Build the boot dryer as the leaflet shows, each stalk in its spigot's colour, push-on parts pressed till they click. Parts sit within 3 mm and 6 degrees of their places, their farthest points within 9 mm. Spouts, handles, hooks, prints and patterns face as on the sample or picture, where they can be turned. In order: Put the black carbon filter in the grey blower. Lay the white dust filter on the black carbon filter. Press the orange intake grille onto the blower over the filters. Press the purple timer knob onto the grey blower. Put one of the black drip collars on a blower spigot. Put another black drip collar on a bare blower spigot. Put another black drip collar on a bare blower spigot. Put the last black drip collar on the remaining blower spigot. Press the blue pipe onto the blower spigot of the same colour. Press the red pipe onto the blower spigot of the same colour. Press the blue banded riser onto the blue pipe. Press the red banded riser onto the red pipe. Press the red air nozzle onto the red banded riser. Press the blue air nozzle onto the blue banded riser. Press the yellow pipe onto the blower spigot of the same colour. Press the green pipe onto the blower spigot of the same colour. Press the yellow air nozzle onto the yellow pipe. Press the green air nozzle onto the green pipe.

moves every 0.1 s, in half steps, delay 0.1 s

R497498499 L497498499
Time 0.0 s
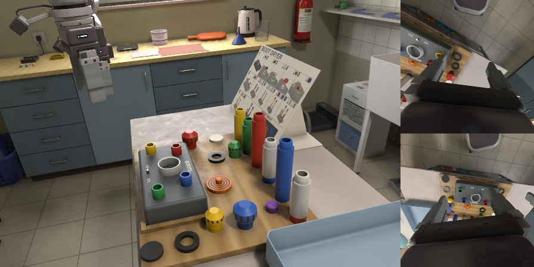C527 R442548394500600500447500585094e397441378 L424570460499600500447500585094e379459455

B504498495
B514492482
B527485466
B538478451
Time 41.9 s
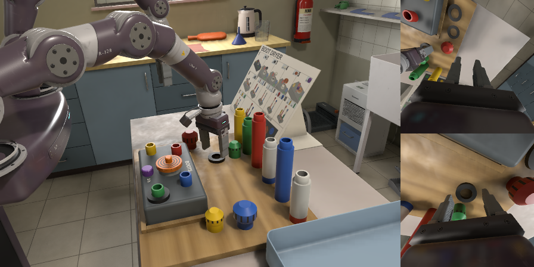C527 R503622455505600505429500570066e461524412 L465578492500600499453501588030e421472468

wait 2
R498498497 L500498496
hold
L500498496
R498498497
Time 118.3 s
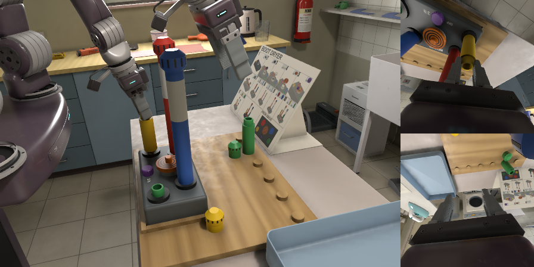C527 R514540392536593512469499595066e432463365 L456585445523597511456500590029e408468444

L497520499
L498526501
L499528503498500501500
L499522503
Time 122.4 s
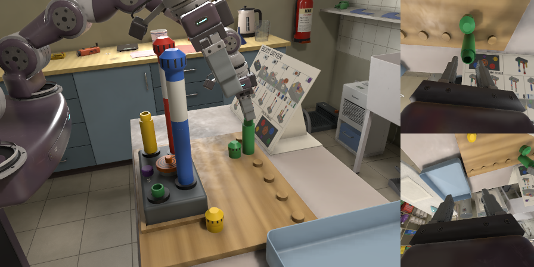C527 R509540371538592506486500599066e424461359 L530599464525597502490500600043e456507455

L497514499
L497502499
hold
hold
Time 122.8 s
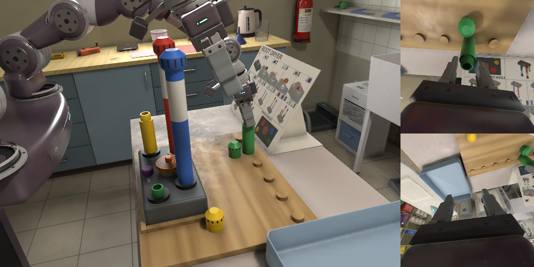C527 R509540371538592506486500599066e424461359 L530603464525597502490500600043e457509456

L498498501500500500475
hold
hold
hold
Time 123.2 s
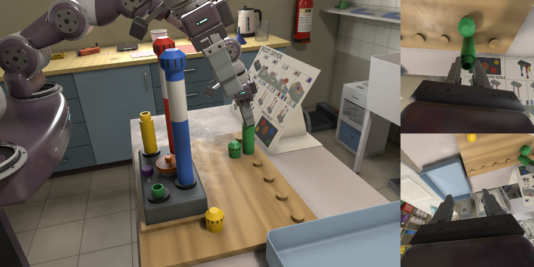C527 R509540371538592506486500599066e424461359 L530603464525597502490500600029e457509456

L497494499
L497474499
L498448497
L496426484
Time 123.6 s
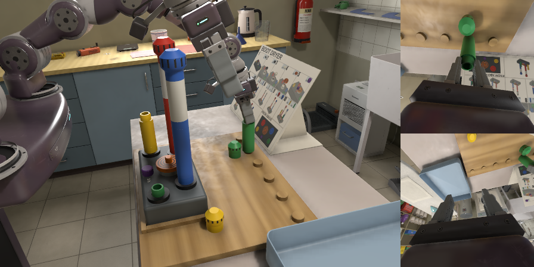C527 R509540371538592506486500599066e424461359 L530600464525597502490500600029e457508455

L492414465497500499500
L488414450
L483418438496502500500
L477424430
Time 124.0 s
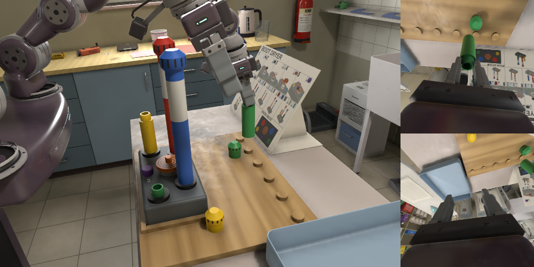C527 R509540371538592506486500599066e424461359 L529582455526597501490501600029e452497452

L468430426496500500500
L458432430496500500500
L449434434497500502500
L439436440497502502500
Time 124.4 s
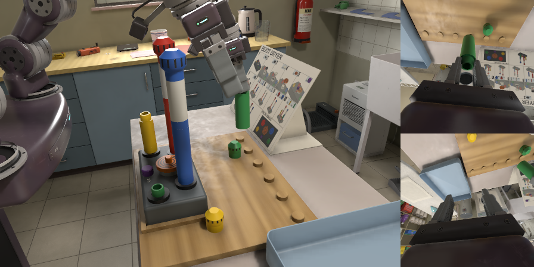C527 R509540371538593506486500599066e424461359 L522567440526596499491504599029e444485445

L432438449
L423440461499504503500
L416444469
L408450476501504502500
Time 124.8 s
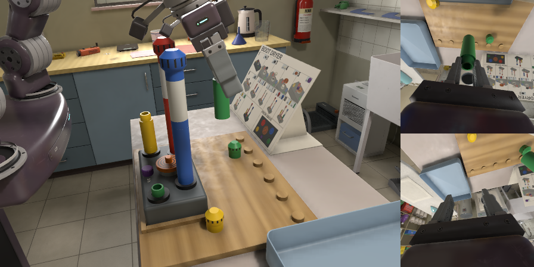C527 R509540371537593506486500599066e424461359 L507554430526597497493505600029e430473441

L403458479504506503500
L400470478504506503500
L401486475504506503500
L403508467504508503500
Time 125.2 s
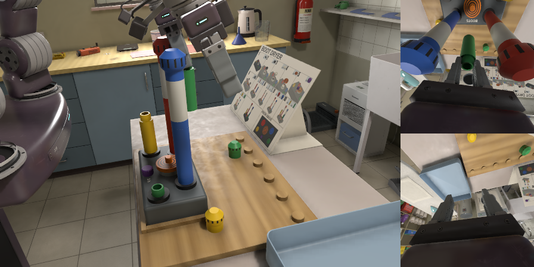C527 R509540371538593506486500599066e425461359 L486546424526597499496502600029e412463441

L411526461504508503500
L426546450501506502500
L443560440500506500500
L465568435500506500500
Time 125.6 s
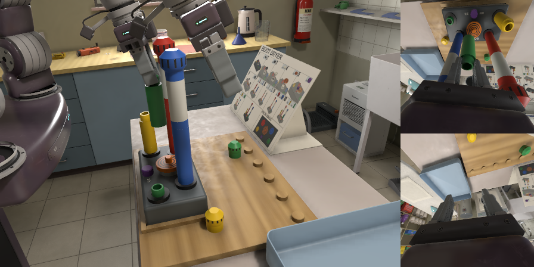C527 R509540371538592506486500599066e425461359 L469553415525597500501500600029e401460440

L483570429498506501500
L498572428498506501500e552524445
L508570433e554530442
Re500500500 L508558449499504498500e544528452
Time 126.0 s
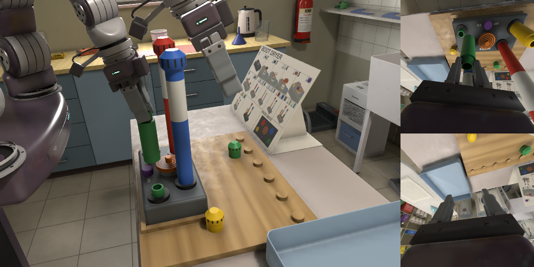C527 R509540371538592506486500599066e425460359 L467569400525597500505499600029e408464431

L505542468
L501522486
L498508497
hold
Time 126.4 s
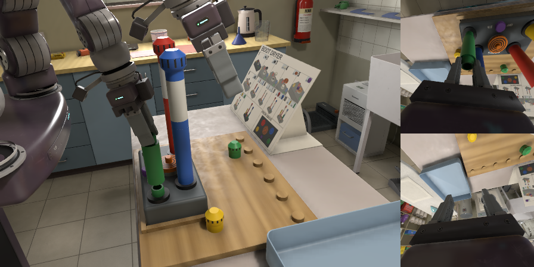C527 R509540370538592506486500599066e425460359 L468576393526597499506500600029e415469423

hold
L498498501
hold
L499506503
L499518503
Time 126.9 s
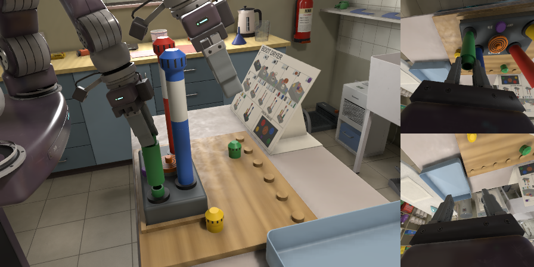C527 R509540371538592506486500599066e425460359 L468577393526597499506500600029e416470423

L499524503
L498522501
L498518501500500500500
L497518502
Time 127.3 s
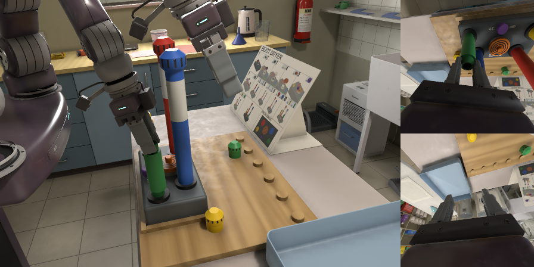C527 R509540371538592506486500599066e425460359 L469582394526597499506500600029e418472421

L497518502
L498518501
L498518501
L497522502
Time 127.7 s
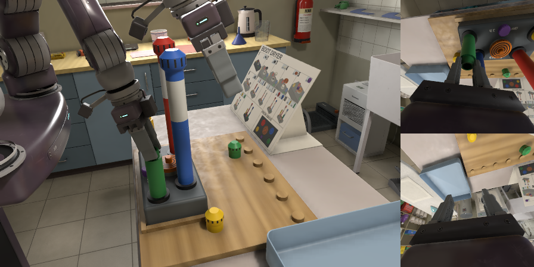C527 R509540371538592506486500599066e425460359 L469585394526597499506499600029e420474419

L499528503
hold
L499520503
L497508504
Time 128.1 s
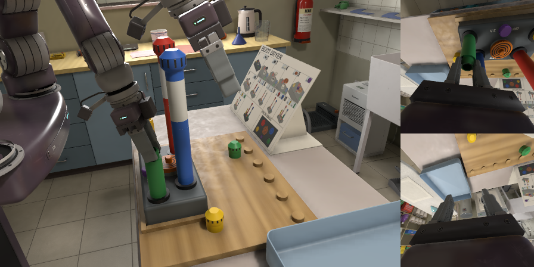C527 R509540371538592506486500599066e425460359 L469586393527596499506500600029e421475419

L497502504
L497498504
L498496501
L498496501
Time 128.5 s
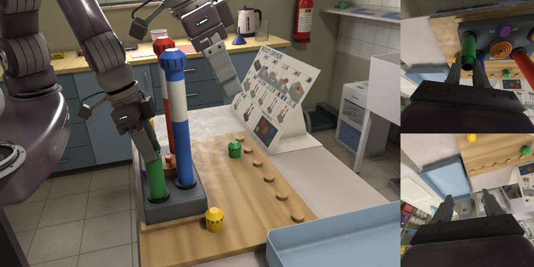C527 R509540370538592506486500599066e425460359 L468586394526597499506500600029e420474419

hold
hold
R498498501500500500489 L498496501500500500517
hold
hold
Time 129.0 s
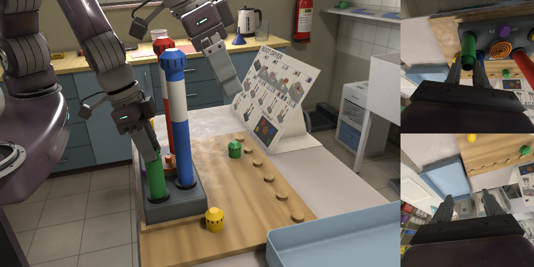C527 R509540371538592506486500599061e425460359 L468586394526597499506500600030e420474419

hold
R495502503 L497496502
R494516506498492501500 L497476502
R492530509496484505500 L495458507
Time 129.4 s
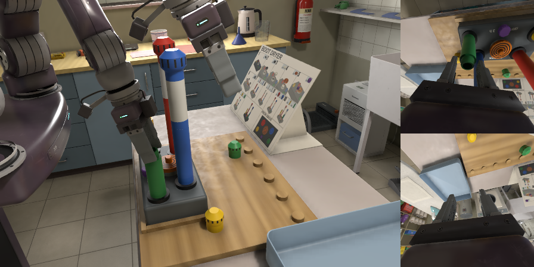C527 R509541371537593506485500599055e425460359 L469585394525597499506500600046e420474419

R488548511494476506500 L487458530501498502500
R486562515492470507500 L479464556501494506500
R485566518492468507500 L469478579501490506500
R484566516492466507500 L465488598504488507500
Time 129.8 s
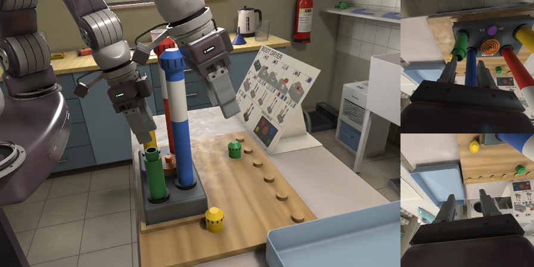C527 R507553373531595508466503594055e430462360 L466576402523597500503500600046e415468426

R486566515492466507500 L465494605504488507500
R486566515495466507500 L466496606503486510500
R486566515495466507500 L471498608503486510500
R487566514494466506500 L476500608505488509500
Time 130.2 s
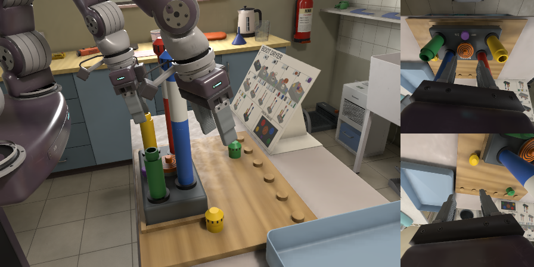C527 R505568376524597511442505581055e438467362 L459575424517598503494498600046e409464437

R487566514496466505500 L479500609505488509500
R485566513497466506500 L479500609503486510500
R486566512497466506500 L479500609502486508500
R488566511497466506500 L479500609502488508500
